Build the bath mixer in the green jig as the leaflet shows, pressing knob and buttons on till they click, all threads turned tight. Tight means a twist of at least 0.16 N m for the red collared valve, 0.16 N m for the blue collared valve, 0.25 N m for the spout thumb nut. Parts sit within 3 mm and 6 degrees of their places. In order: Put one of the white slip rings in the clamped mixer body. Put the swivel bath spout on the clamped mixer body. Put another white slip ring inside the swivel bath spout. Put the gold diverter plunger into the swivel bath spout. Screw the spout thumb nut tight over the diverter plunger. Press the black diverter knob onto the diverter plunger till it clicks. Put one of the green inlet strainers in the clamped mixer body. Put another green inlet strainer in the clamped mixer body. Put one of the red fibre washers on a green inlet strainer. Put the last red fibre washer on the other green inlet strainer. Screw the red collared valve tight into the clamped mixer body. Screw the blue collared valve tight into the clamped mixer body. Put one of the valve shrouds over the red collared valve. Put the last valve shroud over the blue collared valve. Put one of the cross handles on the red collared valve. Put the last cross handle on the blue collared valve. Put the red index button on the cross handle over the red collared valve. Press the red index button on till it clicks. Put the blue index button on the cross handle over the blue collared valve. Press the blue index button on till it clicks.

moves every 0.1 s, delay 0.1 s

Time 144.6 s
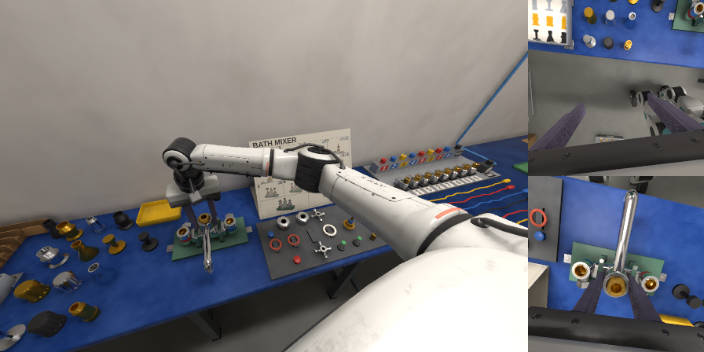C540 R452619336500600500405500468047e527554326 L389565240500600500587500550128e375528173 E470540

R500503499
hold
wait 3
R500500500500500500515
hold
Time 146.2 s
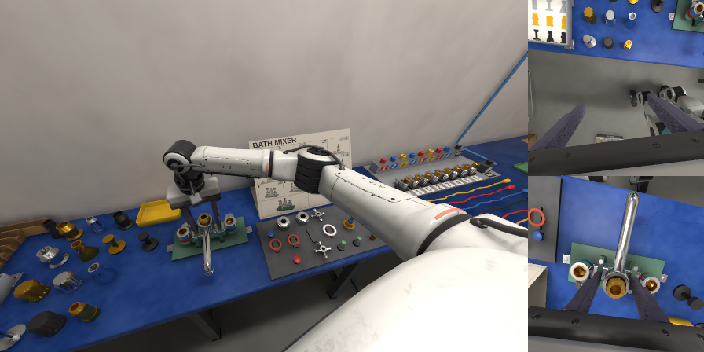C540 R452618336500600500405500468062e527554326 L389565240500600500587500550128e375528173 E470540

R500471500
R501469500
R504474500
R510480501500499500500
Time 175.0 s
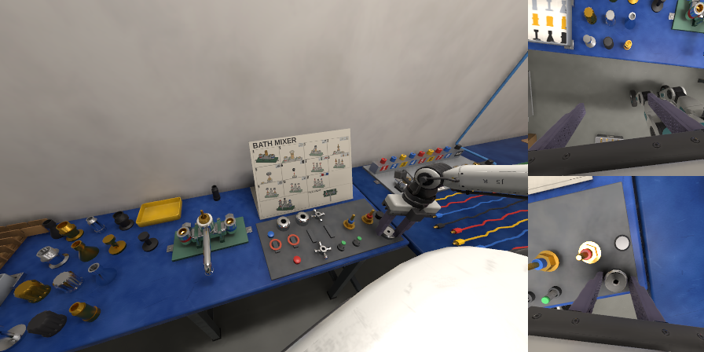C540 R609637339500600500600500492045e627527279 L389565240500600500587500550128e375528173 E470540

hold
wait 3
R499490500e502501494
R498480500e503500490
R493472500
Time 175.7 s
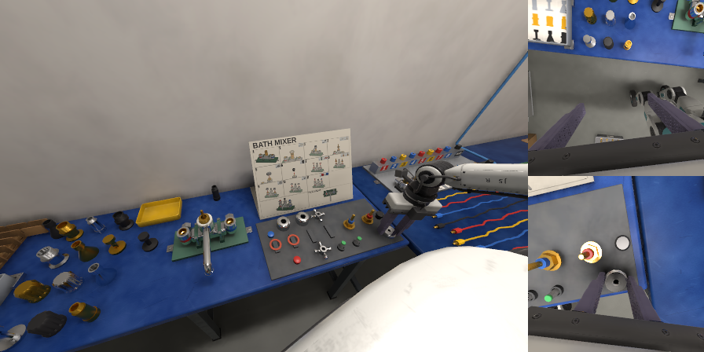C540 R609633338500600500600500492045e628527277 L389565240500600500587500550128e375528173 E470540

R484469500
R475470499
R466474499500499500500
R458479499500498500500
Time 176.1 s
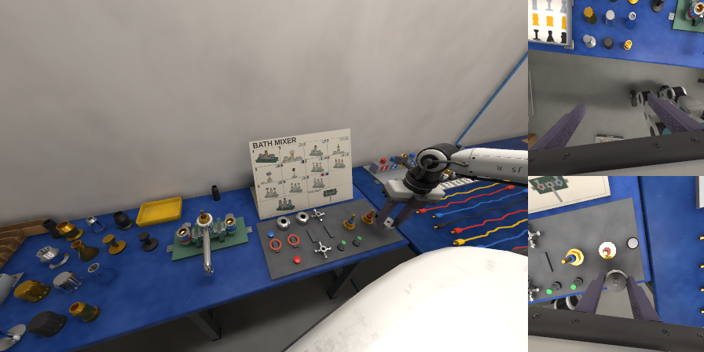C540 R598620338500600501600500492045e628525275 L389565240500600500587500550128e375528173 E470540

R452483499499497500500
R449486499499497500500
R448489499500497501500
R448490499500496501500
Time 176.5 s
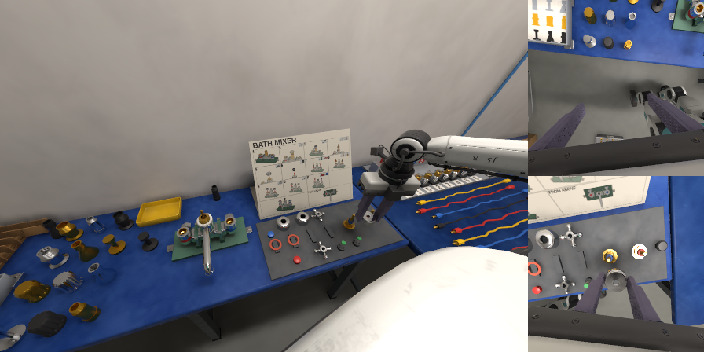C540 R577613338501600500600499497045e625528284 L389565240500600500587500550128e375528173 E470540

R448490499500496501500
R448490499500496501500
R448489499500496500500
R448489499500496500500
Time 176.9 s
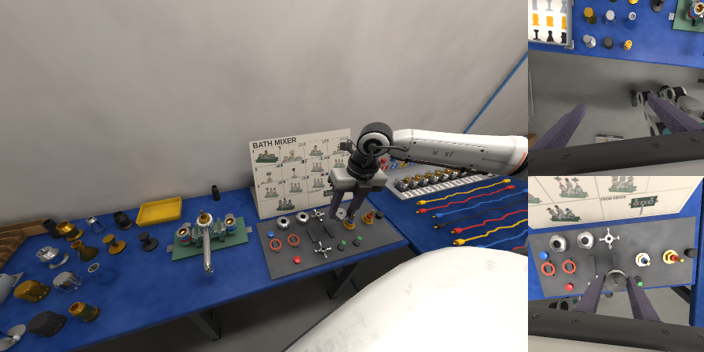C540 R554609338500600500600500503045e618535299 L389565240500600500587500550128e375528173 E470540

R448490498500496500500
R449490499500496501500e465511536
R448490499500496501500e463507534
R448490499500496501500
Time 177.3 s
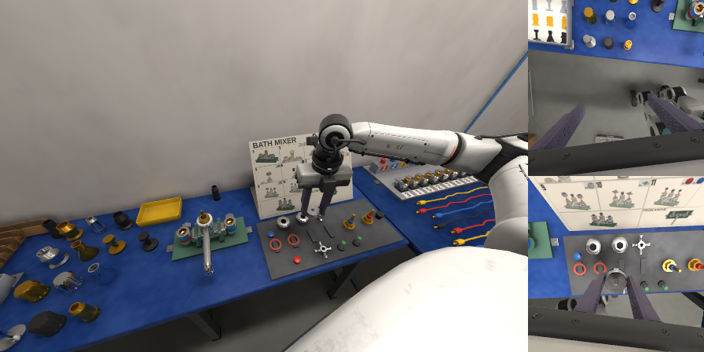C540 R530604337500600500600500509045e602541316 L389565240500600500587500550128e375528173 E470540

R448490498500496500500
R448489499500496500500
R449489499500496501500
R449489499500496501500
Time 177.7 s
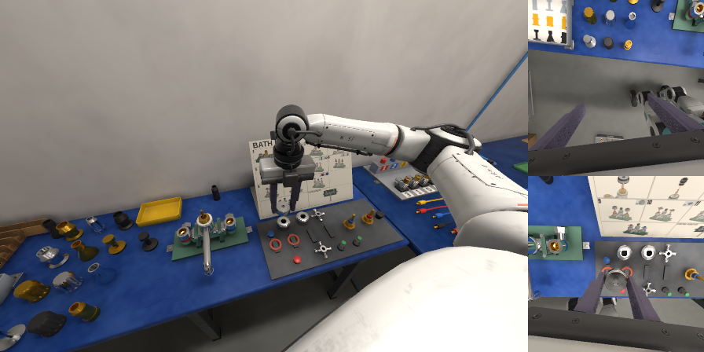C540 R507599337500600500599500515045e581543328 L389565240500600500587500550128e375528173 E470540

R448490499500496501500
R448490499500496500500
R448490499501496500500
R448490499501496501500
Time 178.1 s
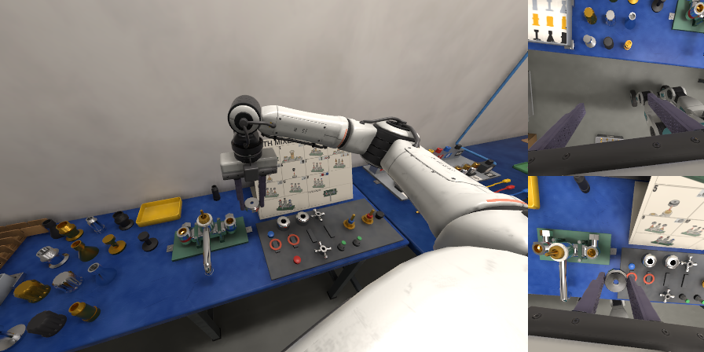C540 R484595336501600500598499521045e557542333 L389565240500600500587500550128e375528173 E470540

R449490499501496501500
R452492499500497501500
R455494499500498501500
R461498499
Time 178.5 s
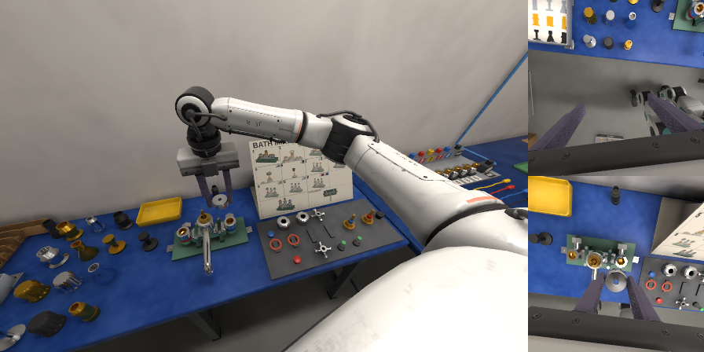C540 R463591336501600499597499526045e536539331 L389565240500600500587500550128e375528173 E470540

R469503499501499501500
R479509500
R487513501
R494513501
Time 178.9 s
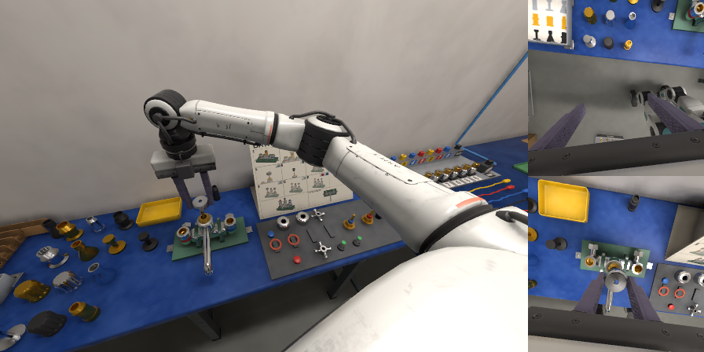C540 R453595336500600500596500526045e526539328 L389565240500600500587500550128e375528173 E470540

R499510500
R500506500
hold
hold
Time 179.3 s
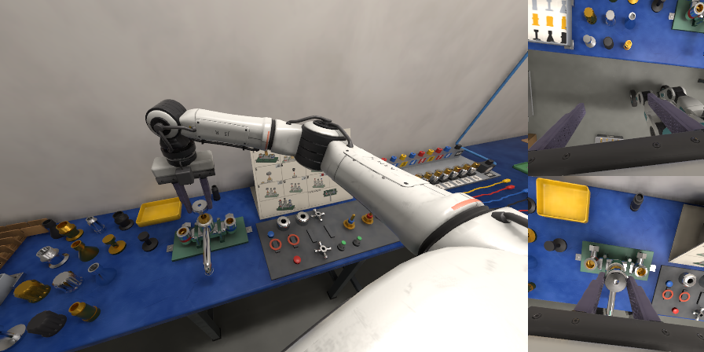C540 R452598336500600500596500526045e526541328 L389565240500600500587500550128e375528173 E470540

hold
R501500499
hold
R500502500
R500504500
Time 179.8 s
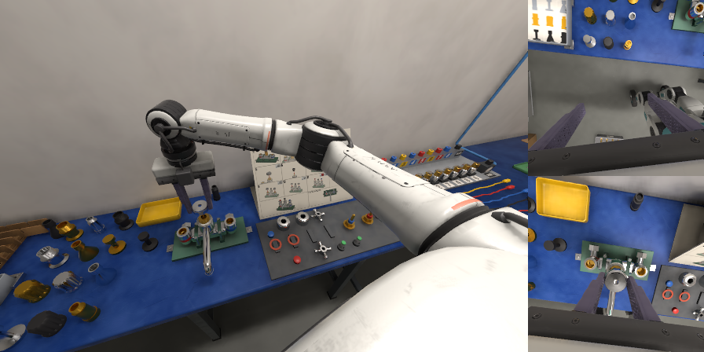C540 R452598336500600500596500527045e526541328 L389565240500600500587500550128e375528173 E470540

R500505500
R500505500
R500505500
R500505500
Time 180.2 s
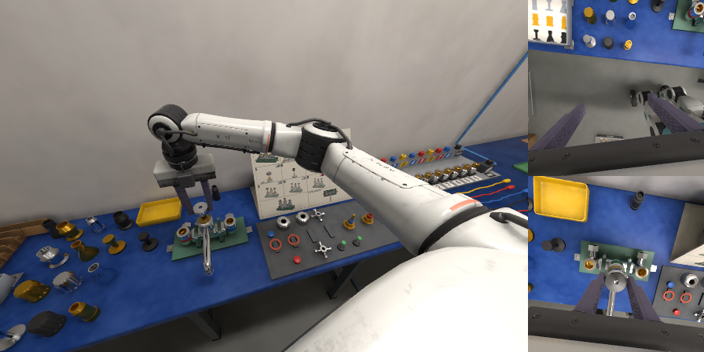C540 R452600336500600500596500527045e527542328 L389565240500600500587500550128e375528173 E470540

R500505500
R500505500
R500505500
R500505500
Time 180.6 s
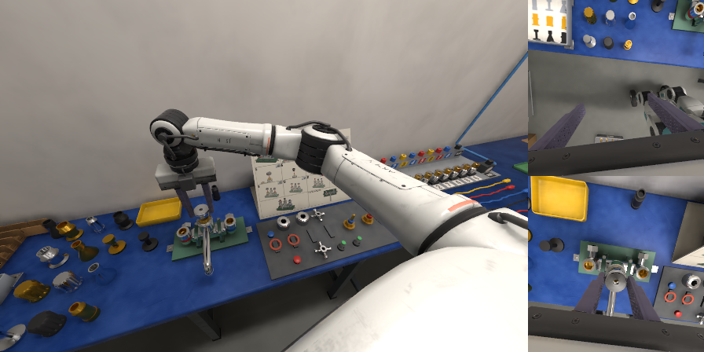C540 R452603335500600500596500527045e527543328 L389565240500600500587500550128e375528173 E470540

R500505500
R500505500
R500505500
R500505500
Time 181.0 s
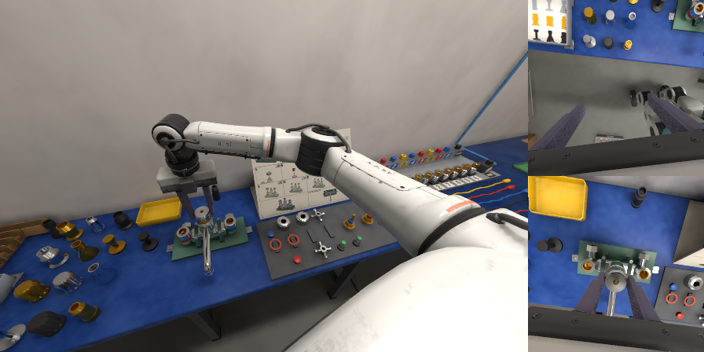C540 R452605335500600500596500527045e527544328 L389565240500600500587500550128e375528173 E470540

R500506500
R500506500
R500505500
R500505500
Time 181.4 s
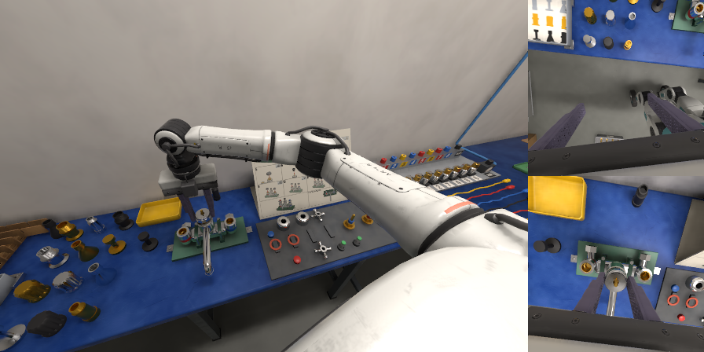C540 R452608336500600500596500526045e527546328 L389565240500600500587500550128e375528173 E470540

R500504500
hold
hold
R500501500500523500500
R500501500500546500500
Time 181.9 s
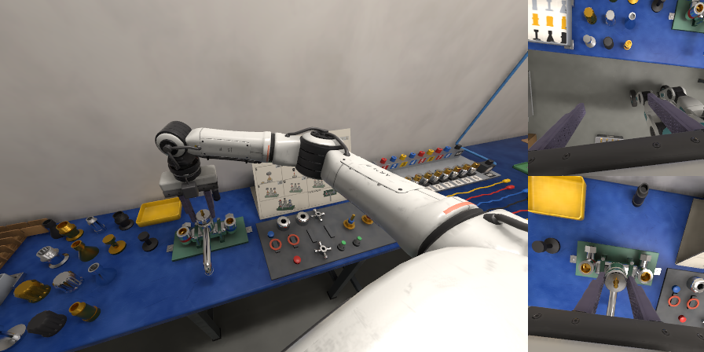C540 R452608336500600500598500522045e527546328 L389565240500600500587500550128e375528173 E470540

R500501500500553500500
R500501500500553500500
R500501500500554500500
R500501500500554500500
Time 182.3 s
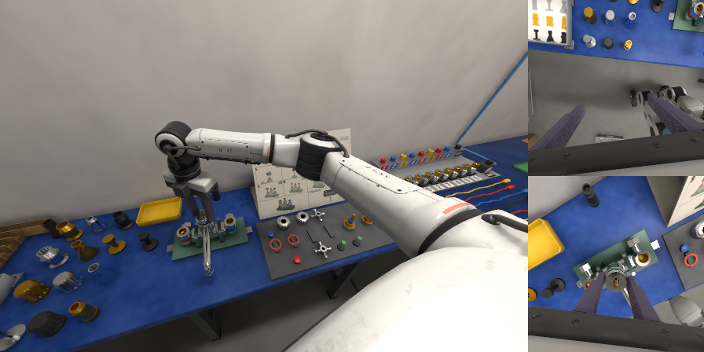C540 R452609336500600500584500445045e527548327 L389565240500600500587500550128e375528173 E470540

R500501500500554500500
R500501500500554500500
R500501500500553500500
R500501500500553500500
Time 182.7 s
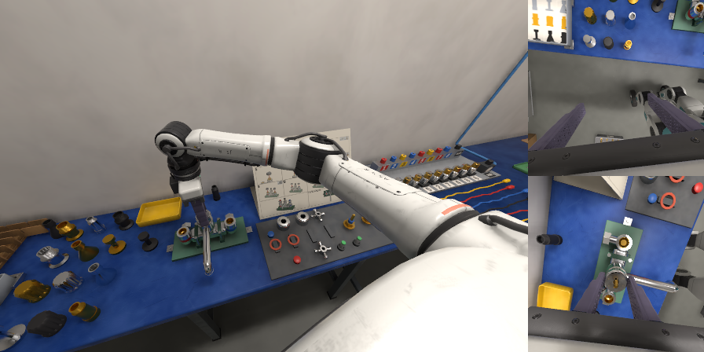C540 R452609336500600500517500401045e526549327 L389565240500600500587500550128e375528173 E470540

R500501500500554500500
R500501500500554500500e499510497
R500501500500553500500
R500501500500553500500
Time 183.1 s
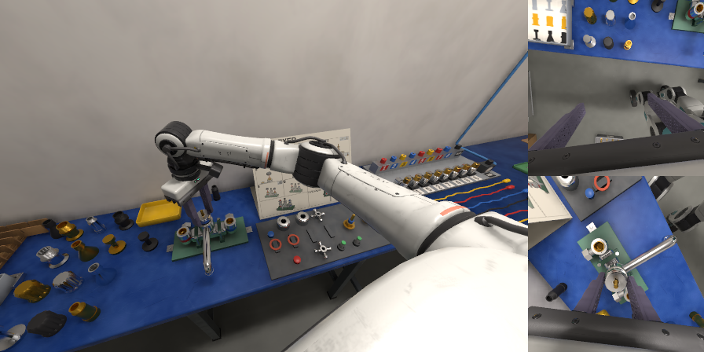C540 R452609336500600500440500420045e526553326 L389565240500600500587500550128e375528173 E470540

R500501500500554500500
R500501500500554500500
R500501500500554500500
R500501500500553500500
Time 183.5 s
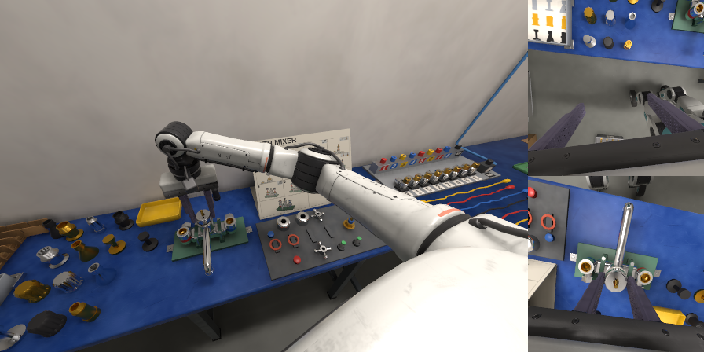C540 R452609336500600500401500489045e525555325 L389565240500600500587500550128e375528173 E470540

R500501500500553500500
R500501500500554500500e501500500
R500501500500554500500
R500501500500550500500
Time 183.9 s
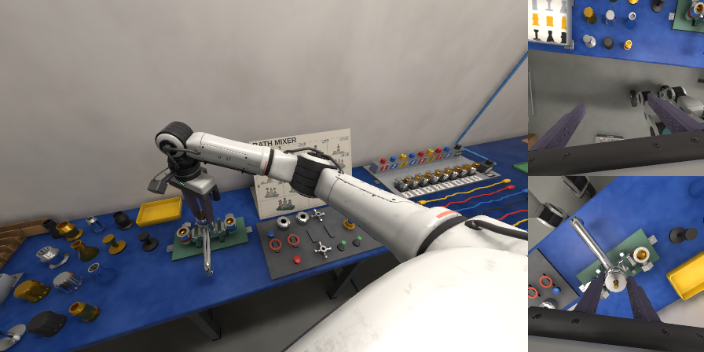C540 R452609336500600500424500565045e525556325 L389565240500600500587500550128e375528173 E470540

R500501500500531500500
hold
hold
R500501500500500500500
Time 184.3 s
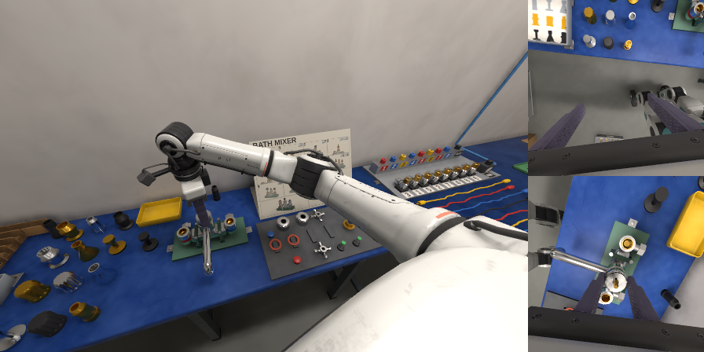C540 R452609336500600500454500589045e525557324 L389565240500600500587500550128e375528173 E470540

hold
R500501500500500500511
hold
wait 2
R500500500500495500500
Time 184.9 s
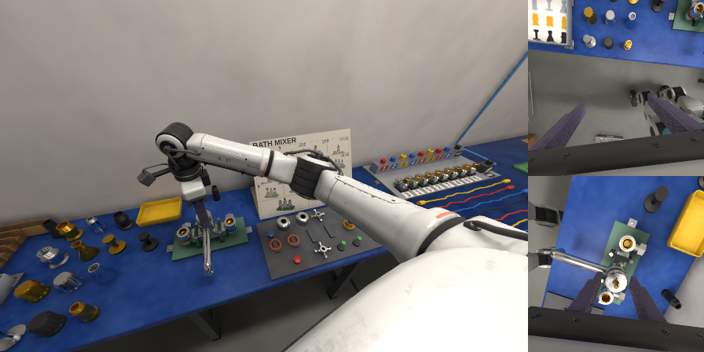C540 R452609336500600500454500589056e525558324 L389565240500600500587500550128e375528173 E470540

R500500500500475500500
R500499501500454500500
R500499501500445500500
R500500500500443500500
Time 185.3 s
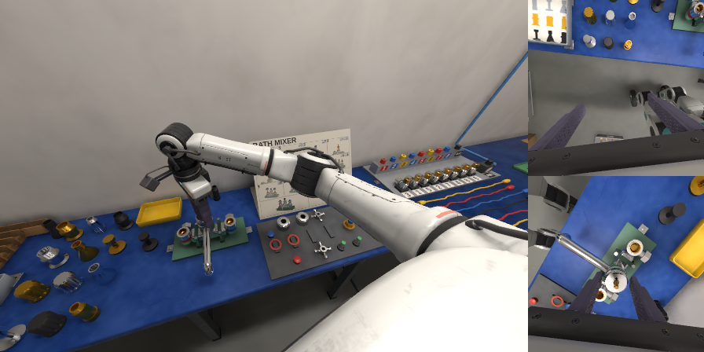C540 R452609336500600500418500558056e525555325 L389565240500600500587500550128e375528173 E470540

R500500500500443500500
R500500500500443500500
R500500500500443501500
R500500500500443501500
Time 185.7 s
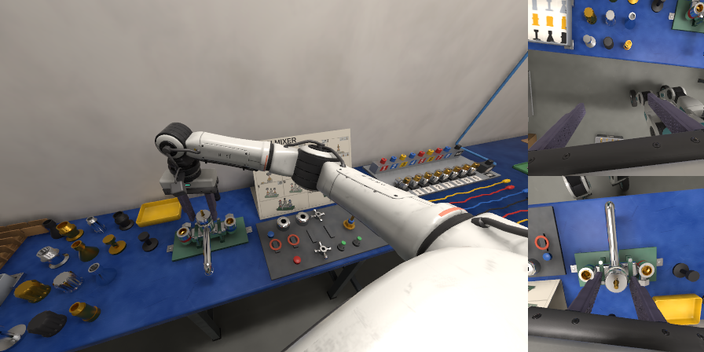C540 R452609336500600500403500475056e526552326 L389565240500600500587500550128e375528173 E470540

R500500500500443500500
R499500500500443500500
R499500499500443500500
R500500500500443500500
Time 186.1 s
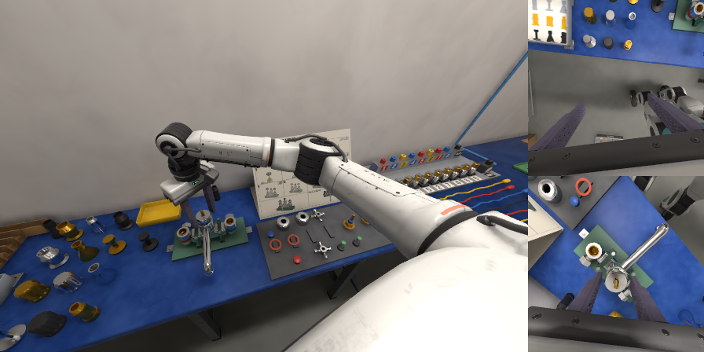C540 R452609336500600500457500410056e526549327 L389565240500600500587500550128e375528173 E470540

R500499500500443500500
R500500500500443500500e500500500
R500500499500443500500
R500500499500443500500
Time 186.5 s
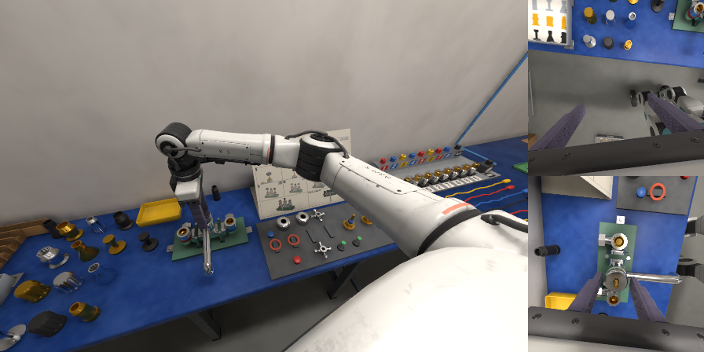C540 R452609335500600500541500409056e527548327 L389565240500600500587500550128e375528173 E470540

R500500500500443500500
R501500500500443500500
R500500501500443500500
R500500500500443499500
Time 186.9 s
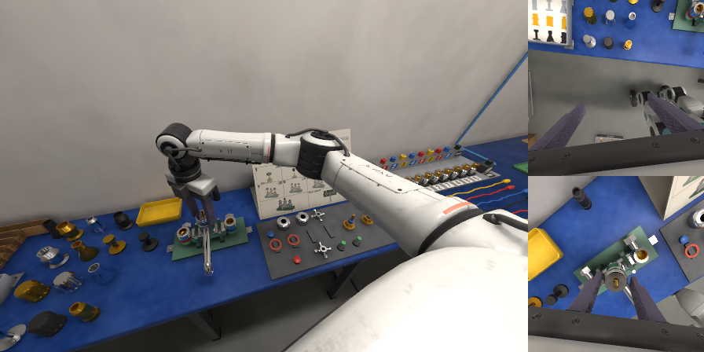C540 R452609335499600500596501473056e527546328 L389565240500600500587500550128e375528173 E470540

R500500500500443499500
R500500500500443500500
R500500500500443500500
R500500500500447500500
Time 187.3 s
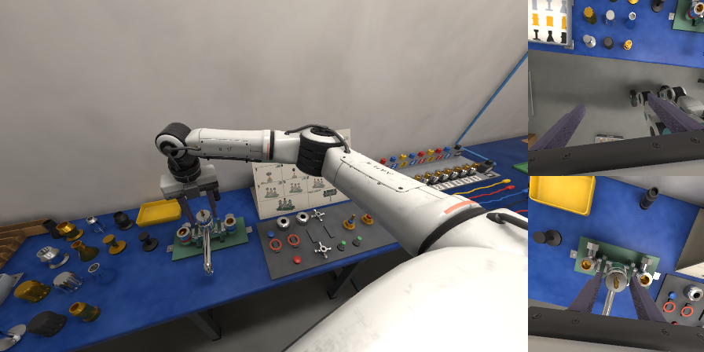C540 R452609335500600500582500557056e527544328 L389565240500600500587500550128e375528173 E470540

R500500500500467500500
R501500500500488500500
hold
hold
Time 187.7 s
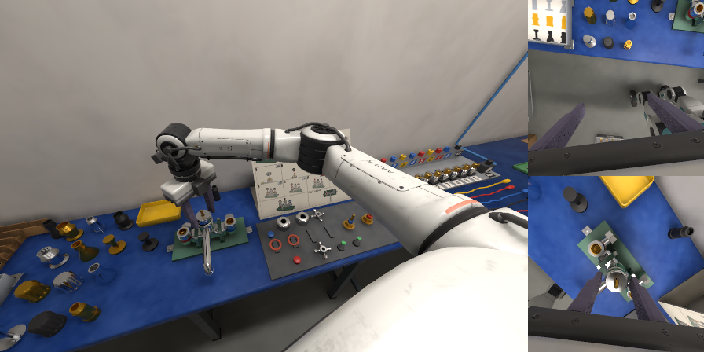C540 R452609335500600500553500585056e527543328 L389565240500600500587500550128e375528173 E470540

R500500500500501500484
hold
hold
hold
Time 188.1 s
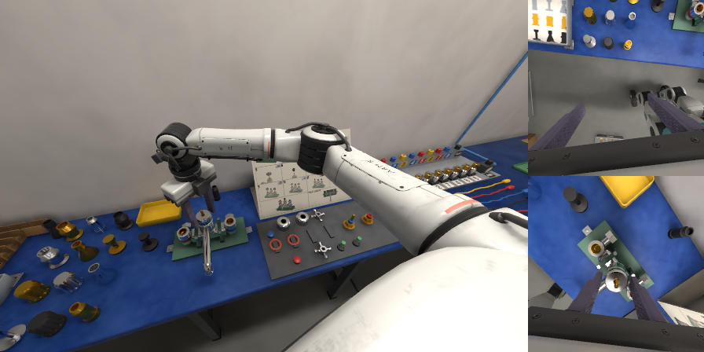C540 R452609336500600500554500584045e527543328 L389565240500600500587500550128e375528173 E470540

hold
hold
R500500500500504500500
R500500500500524500500
R500500500500546500500
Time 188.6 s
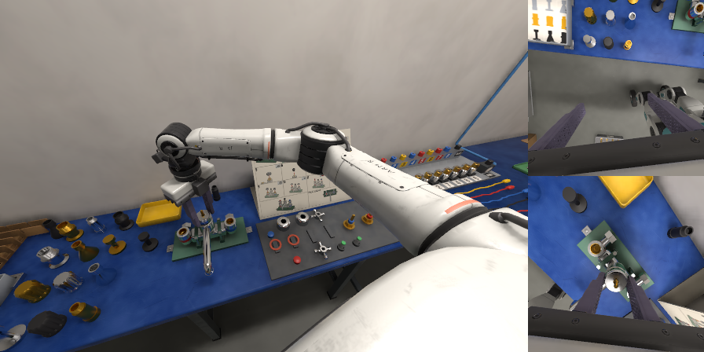C540 R452609335500600500560500580045e527543328 L389565240500600500587500550128e375528173 E470540

R500500500500555500500
R500500500500557500500
R500500500500557500500
R500500500500557500500e499506499
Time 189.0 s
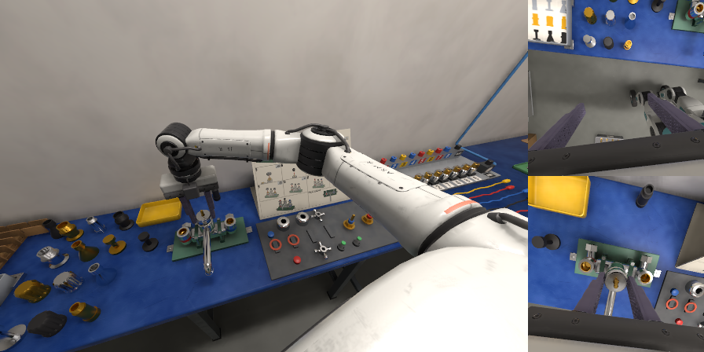C540 R452609335500600500599500510045e527544328 L389565240500600500587500550128e375528173 E470540

R500500500500557500500
R500500500500557500500
R500500500500557500500
R500500500500558500500
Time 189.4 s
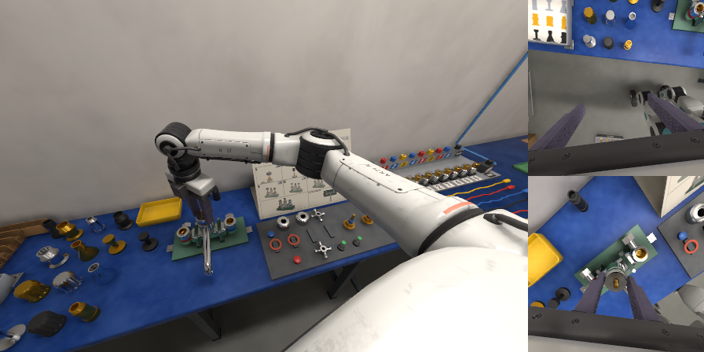C540 R452609335500600500572500431045e527546327 L389565240500600500587500550128e375528173 E470540

R500500500500558500500
R501500500500557500500
R501500500500557500500
R501500500500557500500e500509498
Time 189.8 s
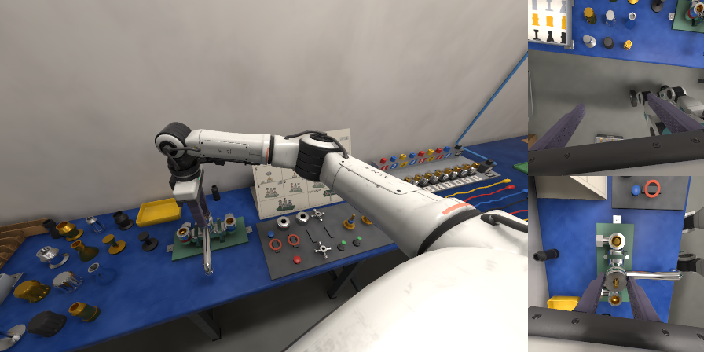C540 R452609336500600500493500400045e527548327 L389565240500600500587500550128e375528173 E470540

R501500500500557500500
R501500500500557500500
R501500500500557500500
R501500499500557500500
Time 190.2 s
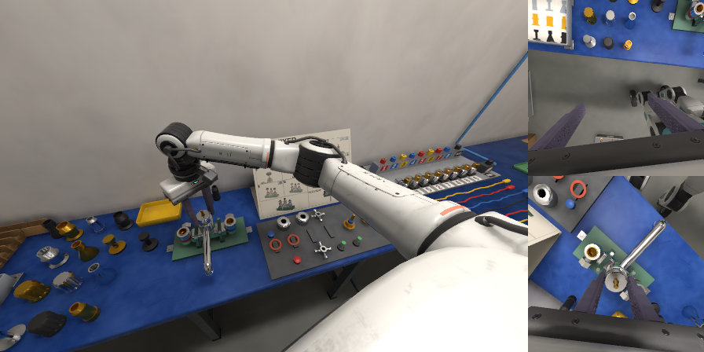C540 R452609336500600500419500441045e526551326 L389565240500600500587500550128e375528173 E470540

R501500499500557500500
R500500499500557500500
R500500499500557500500
R500500499500557500500
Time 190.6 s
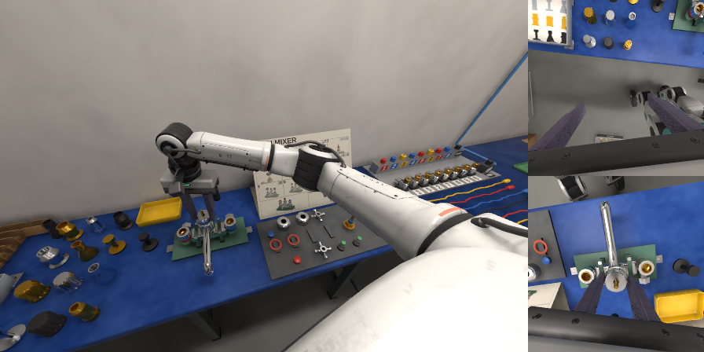C540 R452609336500600500403500524045e526554325 L389565240500600500587500550128e375528173 E470540

R500500499500557500500
R500500499500553500500
R500500499500533500500
R500500499500512500500
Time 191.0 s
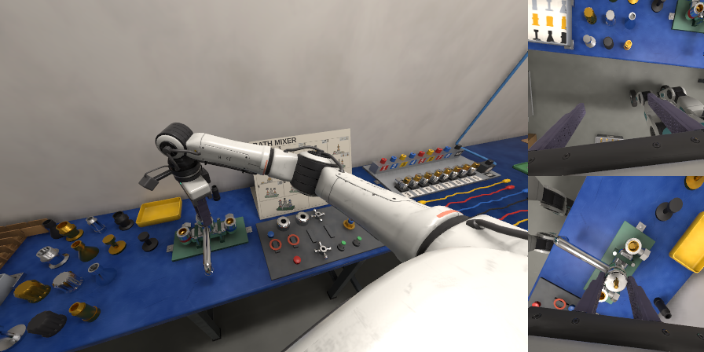C540 R452609336500600500449500586045e525556324 L389565240500600500587500550128e375528173 E470540

hold
hold
R500500500500499500511
hold
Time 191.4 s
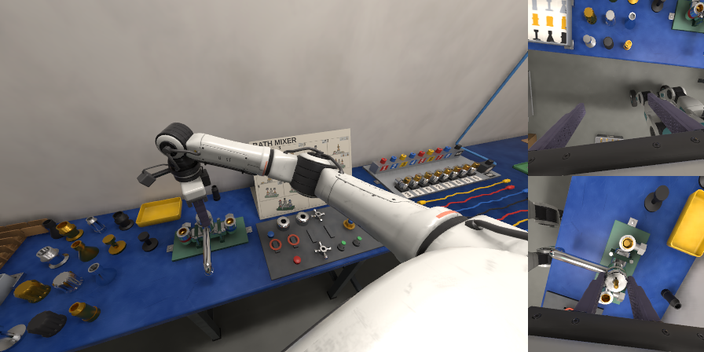C540 R452609336500600500453500588045e525556324 L389565240500600500587500550128e375528173 E470540

hold
hold
hold
R500500500
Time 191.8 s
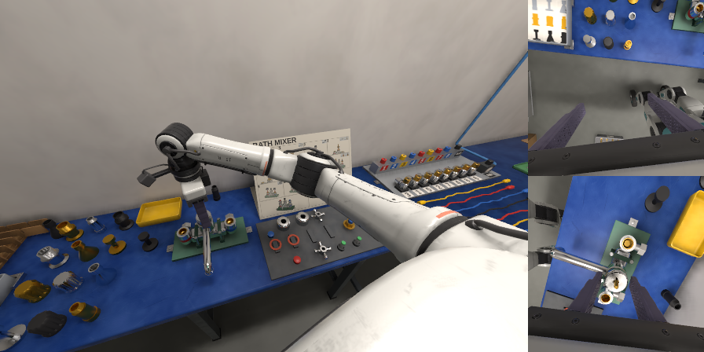C540 R452609336500600500453500588056e525556325 L389565240500600500587500550128e375528173 E470540

R500500500500496500500
R500500500500476500500
R500500500500455500500
R500500500500445500500
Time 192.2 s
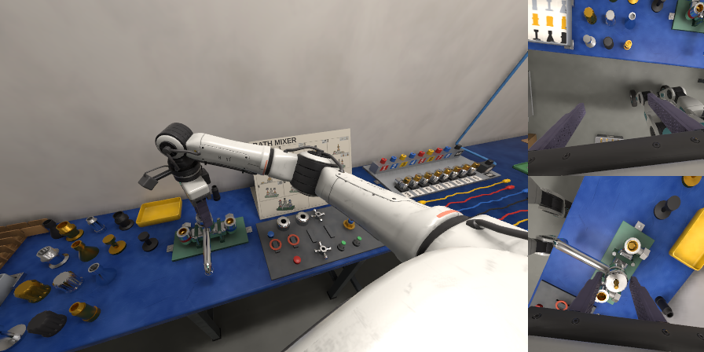C540 R452610336500600500425500566056e525555325 L389565240500600500587500550128e375528173 E470540

R499500500500443500500e501497501
R500500500500443500500
R500500500500443500500
R500500501500443500500
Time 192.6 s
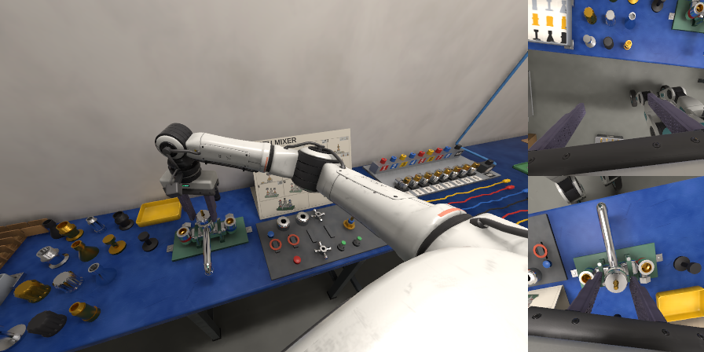C540 R452609335500600500401500485056e526553326 L389565240500600500587500550128e375528173 E470540

R500500501500443500500
R500500500499443500500
R500500500499443500500
R500500500500443500500
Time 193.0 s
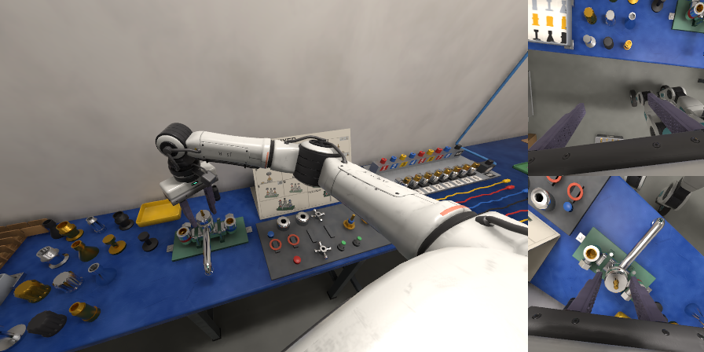C540 R452609336500600500448500415056e526550327 L389565240500600500587500550128e375528173 E470540

R500500500500443500500
R500499499500443500500
R500500500500443500500
R500500500500443500500
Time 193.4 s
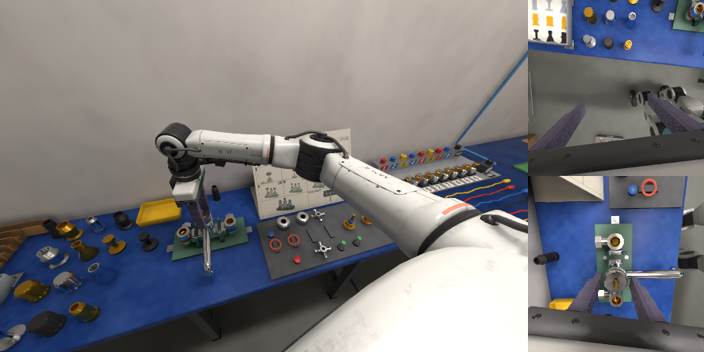C540 R452609336500600500532500405056e527547327 L389565240500600500587500550128e375528173 E470540

R500500500500443500500
R500500500500443500500
R500500500499443500500
R500500500499443500500
